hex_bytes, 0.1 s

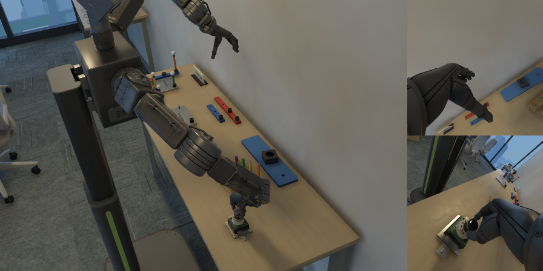R 25 1004 920, -2 100 0, -52 -1 85, 11, tips 12 23 104, 14 55 105, 5 38 58, -8 35 52, -18 34 47. L 23 598 1348, 0 100 0, -91 0 -42, 81, tips 13 10 103, 18 -89 104, 3 -90 105, -11 -90 102, -24 -88 86. Base. Camera 1079, -6 58 81, 100 9 0

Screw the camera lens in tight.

800800800800800800CF280A7D780180881F802800800800800800800800800800800800800800800800000800800800800800800800800800800800800800800800800800800
